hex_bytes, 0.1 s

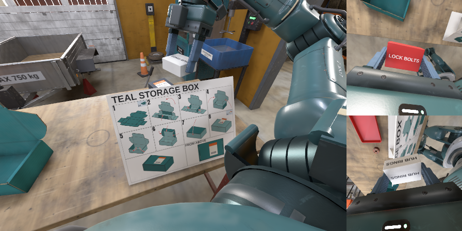R 15 138 362, -22 95 -20, 64 -1 -77, 73. L -420 138 22, -6 97 25, 97 0 23, 79. Base. Head -38 42. Camera 480, 0 67 74, 100 0 0

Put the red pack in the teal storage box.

80080080080080080061A80080080080080080054E81E8D47C7800800
